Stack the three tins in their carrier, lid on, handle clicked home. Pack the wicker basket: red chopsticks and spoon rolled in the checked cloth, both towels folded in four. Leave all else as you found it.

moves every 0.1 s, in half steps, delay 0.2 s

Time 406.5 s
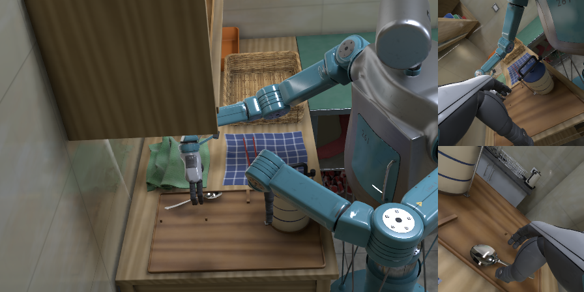C539 R467790558504600500498500400057t515511625i521582625m504583625e530741605 L512734489500600500515500401096t515512623i521396625m504394625e568693421

R527496501499500504500
R516498500
hold
hold
R500500500
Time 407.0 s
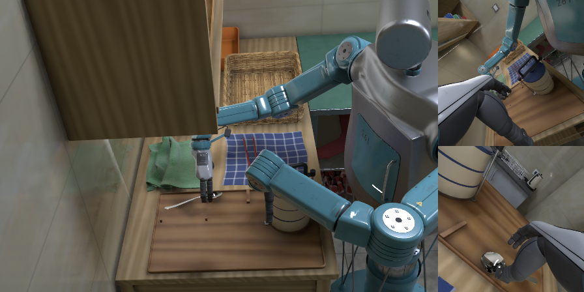C539 R473789559500600500497500400057t515511625i521583625m504583625e535744610 L512734489500600500515500401096t515512623i521396625m504394625e568693421

hold
hold
hold
hold
hold
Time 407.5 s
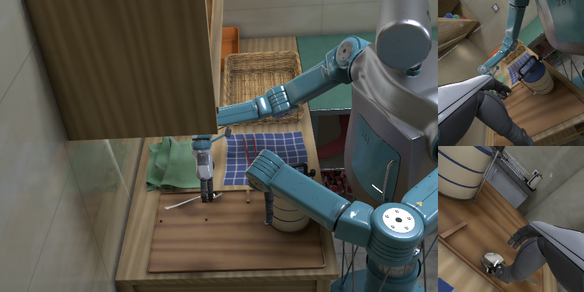C539 R473789559500600500497500400057t515511625i521583625m504583625e535744610 L512734489500600500515500401096t515512623i521396625m504394625e568693421

R498500501
R492504502500492500500t500506500i500494500m500494500
R486506502500486500500t500512500i500488500m500488500
R482506501500482500500t500512500i500488500m500488500
R482506503500482500500t500511500m500489500
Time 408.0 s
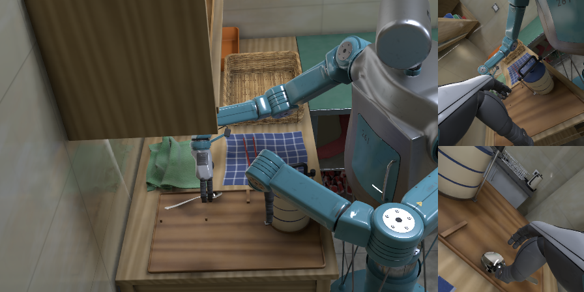C539 R472789559500600500501500400051t515514625i521580626m504580625e533743608 L512734489500600500515500401096t515512623i521396625m504394625e568693421

R482506503500482500500t500504500i500494500m500495500
R484508502500482500500t500504500m500497500
R482508503501482502500t500503499i500496499
R484506502501484502500i500497500m500498500
R490508501t500502499i500498500m500499500
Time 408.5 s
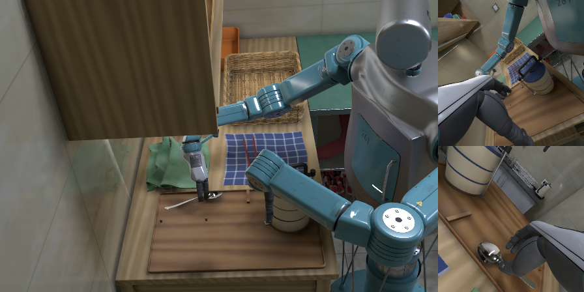C539 R467791560500600500517500402027t515526625i521567626m504568625e526737601 L512734489500600500515500401096t515512623i521396625m504394625e568693421

R496510501t501505499i500497499m500499499
R498512501t500499500i500499500m501500500
R500512500t500502500i500498500m500499500
R500512500t500505499i500496499m500498500
R500512500t500500501i500501500m500499500
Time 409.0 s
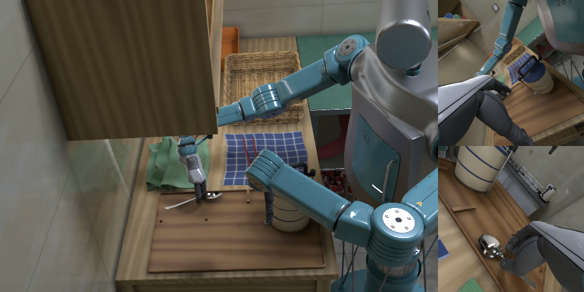C539 R465794560500600500523500403021t515529624i521564625m504566625e524735598 L512734489500600500515500401096t515512623i521396625m504394625e568693421

R500508500500498500500t500500501i500501500
Rt500497501i500503501
hold
hold
Ri500501500
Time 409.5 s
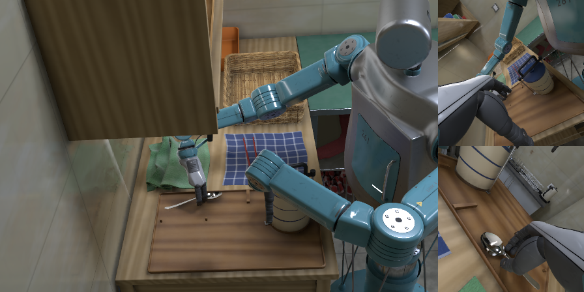C539 R465796560500600500524500403019t515530624i521564625m504565625e523735597 L512734489500600500515500401096t515512623i521396625m504394625e568693421

hold
hold
hold
hold
hold
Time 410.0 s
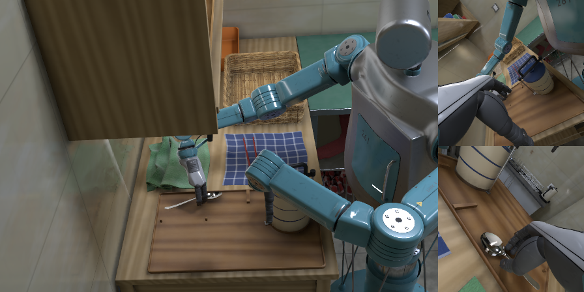C539 R465796560500600500524500403021t515529624i521565625m504565625e523735597 L512734489500600500515500401096t515512623i521396625m504394625e568693421

hold
hold
hold
hold
hold
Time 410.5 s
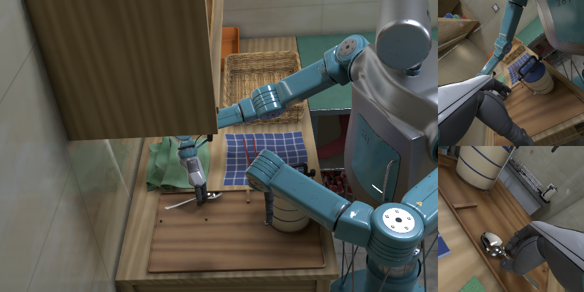C539 R465796560500600500524500403021t515529624i521565625m504565625e523735597 L512734489500600500515500401096t515512623i521396625m504394625e568693421

hold
hold
hold
hold
hold
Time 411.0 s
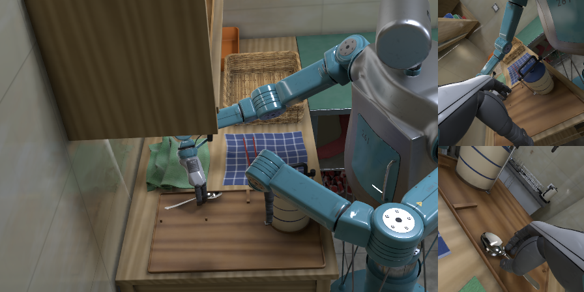C539 R465796560500600500524500403021t515529624i521565625m504565625e523735597 L512734489500600500515500401096t515512623i521396625m504394625e568693421

hold
hold
hold
hold
hold
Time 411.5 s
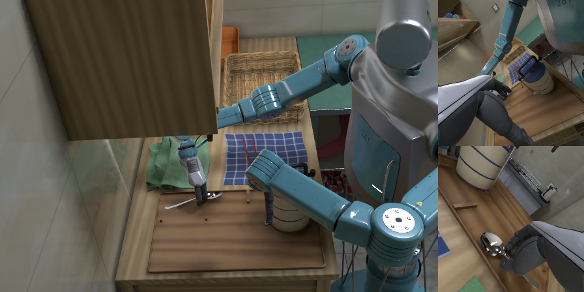C539 R465796560500600500524500403021t515529624i521565625m504565625e523735597 L512734489500600500515500401096t515512623i521396625m504394625e568693421

hold
hold
hold
hold
R498500501t500504500i500497500m500497500
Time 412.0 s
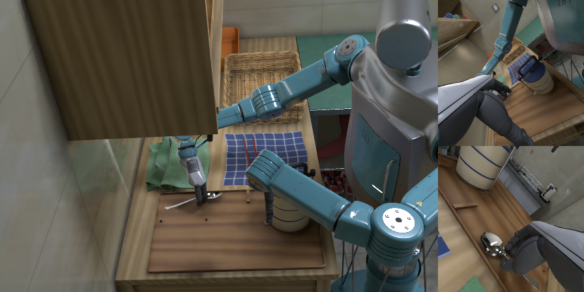C539 R465796560500600500524500403021t515529624i521565625m504565625e523735597 L512734489500600500515500401096t515512623i521396625m504394625e568693421

Rt500505500i500495500m500496500
R498500501m500496500
Rt500504500i500495500m500496500
Rt500504500i500495500m500496500
Rt500504500m500496500
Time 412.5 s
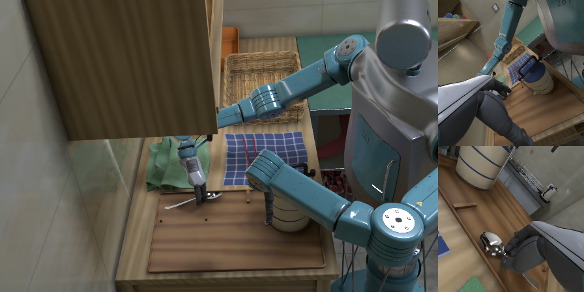C539 R465796560500600500523500403012t515534624i521560625m504561625e523735597 L512734489500600500515500401096t515512623i521396625m504394625e568693421

Rt500501500i500499500m499500500
Rt500505499i500496499m500499500
Rt500506498
Rt500506498i500495498m500498499
Rm500497499
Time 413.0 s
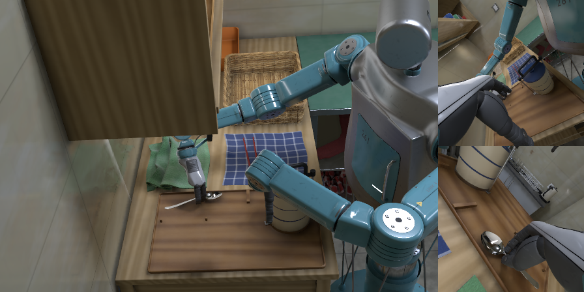C539 R465796560500600500524500403004t515538624i521556625m504558625e523735597 L512734489500600500515500401096t515512623i521396625m504394625e568693421

Rm500498499
hold
hold
hold
hold
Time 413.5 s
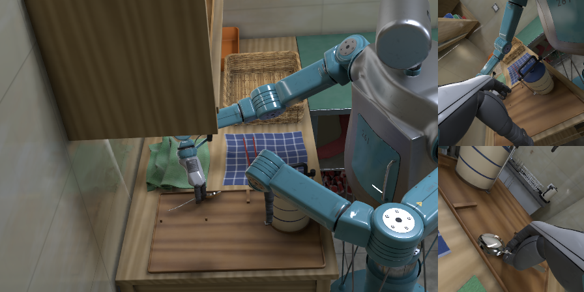C539 R465796560500600500524500403000t515541623i521553624m504556624e523735597 L512734489500600500515500401096t515512623i521396625m504394625e568693421

hold
hold
hold
Rt501502500
hold
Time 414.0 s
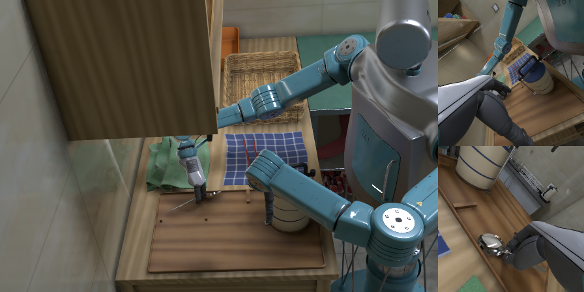C539 R465796560500600500524500403000t515541623i521553624m504556624e523735597 L512734489500600500515500401096t515512623i521396625m504394625e568693421

hold
hold
hold
R500496500
R499492498
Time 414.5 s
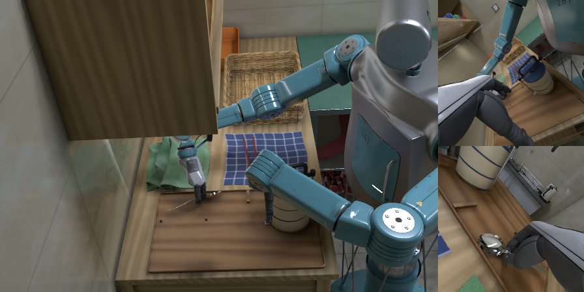C539 R465796560500600500524500403000t515541623i521553624m504556624e523735597 L512734489500600500515500401096t515512623i521396625m504394625e568693421

R499490498
R499490498
R501490498i500499500
R502490499t500500499i500500501m500500501
R500490500
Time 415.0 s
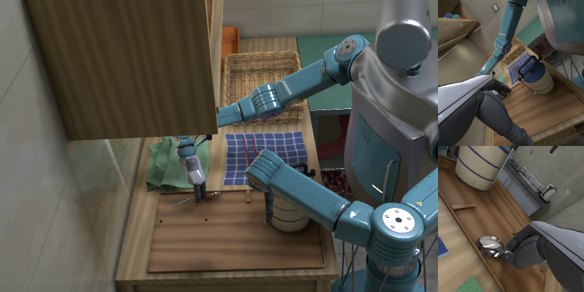C539 R465794560500600500524500403000t515542623i521553624m504556624e523735597 L512734489500600500515500401096t515512623i521396625m504394625e568693421

R499490498
R499494498
Rt500501500
hold
hold
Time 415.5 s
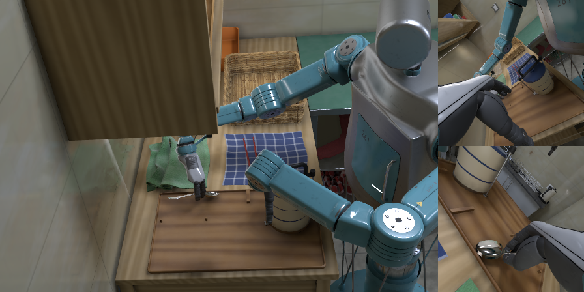C539 R465792559500600500523500403000t515541623i521554625m504556625e523735598 L512734489500600500515500401096t515512623i521396625m504394625e568693421

hold
Ri499498499
hold
Ri500499499
hold
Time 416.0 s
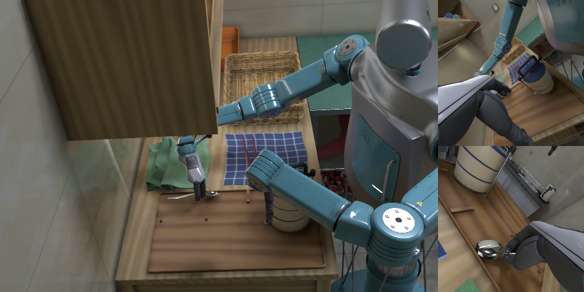C539 R465792559500600500523500403000t515541623i521554625m504556625e523735598 L512734489500600500515500401096t515512623i521396625m504394625e568693421

hold
hold
hold
hold
hold
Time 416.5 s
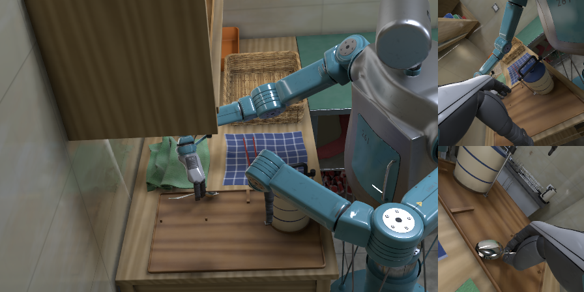C539 R465792559500600500524500403000t515541623i521554625m504556625e523735598 L512734489500600500515500401096t515512623i521396625m504394625e568693421

hold
hold
hold
hold
hold
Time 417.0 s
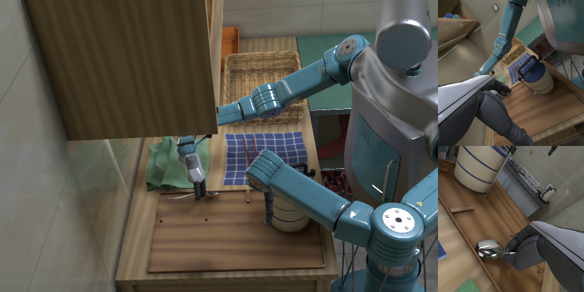C539 R465792559500600500524500403000t515541623i521554625m504556625e523735598 L512734489500600500515500401096t515512623i521396625m504394625e568693421

hold
hold
hold
hold
hold
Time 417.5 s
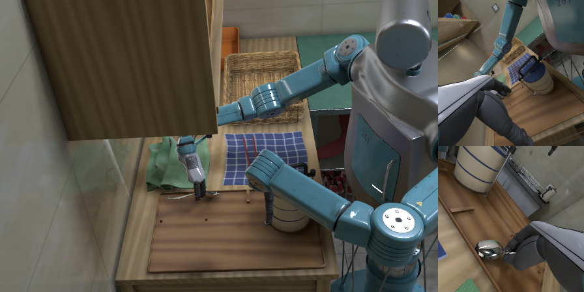C539 R465792559500600500524500403000t515541623i521554625m504556625e523735598 L512734489500600500515500401096t515512623i521396625m504394625e568693421

hold
hold
hold
hold
hold
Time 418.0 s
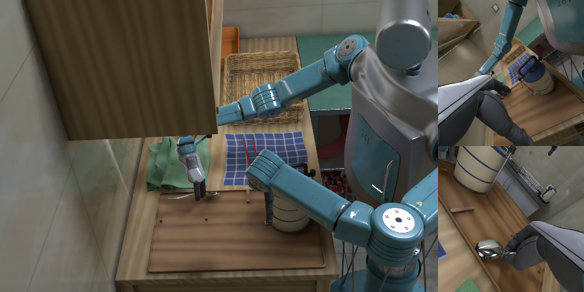C539 R465792559500600500524500403000t515541623i521554625m504556625e523735598 L512734489500600500515500401096t515512623i521396625m504394625e568693421

R497500497
R492500494
R491500490
R491500490
R492502492
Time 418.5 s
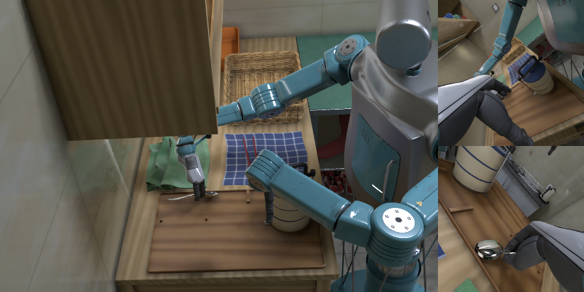C539 R464792558500600500524500403000t515541623i521554625m504556625e522733596 L512734489500600500515500401096t515512623i521396625m504394625e568693421

R492502492
R492500492
R492502492
R492502492
R492502492
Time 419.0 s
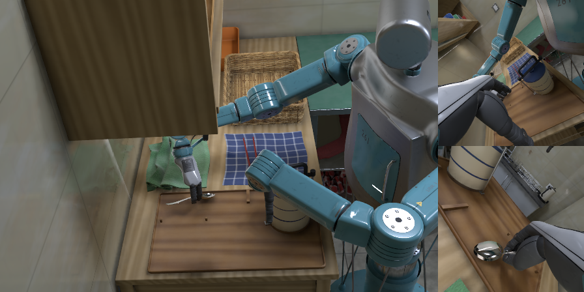C539 R462792556500600500524500403000t515541623i521554625m504556625e519730592 L512734489500600500515500401096t515512623i521396625m504394625e568693421

R493504496
R495508497
R498508499
R497508497
R497508497e488470472
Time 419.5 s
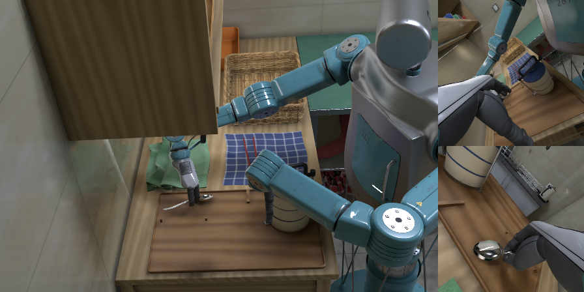C539 R460794555500600500524500403000t515541623i521554625m504556625e517726587 L512734489500600500515500401096t515512623i521396625m504394625e568693421

R499508498e491474476
Re496486487
hold
hold
hold
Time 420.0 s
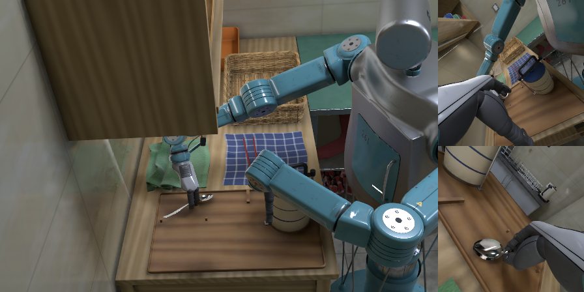C539 R460795554500600500523500403000t515541623i521554625m504556625e515721582 L512734489500600500515500401096t515512623i521396625m504394625e568693421

hold
hold
hold
hold
hold
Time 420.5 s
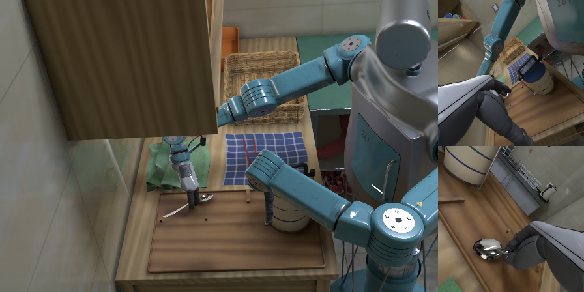C539 R460795554500600500524500403000t515541623i521554625m504556625e515721582 L512734489500600500515500401096t515512623i521396625m504394625e568693421

hold
hold
hold
hold
hold
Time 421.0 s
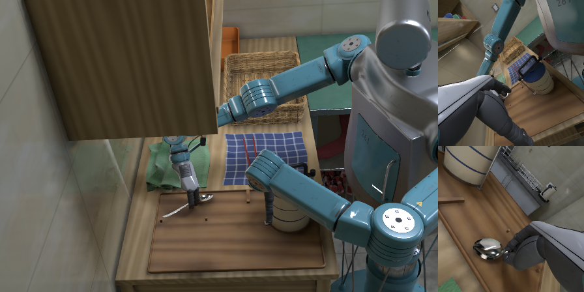C539 R460795554500600500523500403000t515541623i521554625m504556625e515721582 L512734489500600500515500401096t515512623i521396625m504394625e568693421

hold
hold
Rt500502500
hold
Ri500498500
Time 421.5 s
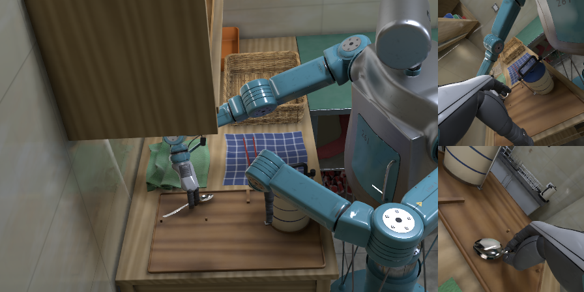C539 R460795554500600500523500403000t515541623i521554625m504556625e515721582 L512734489500600500515500401096t515512623i521396625m504394625e568693421

hold
hold
Rt500501500m500499500
hold
Rt501500500
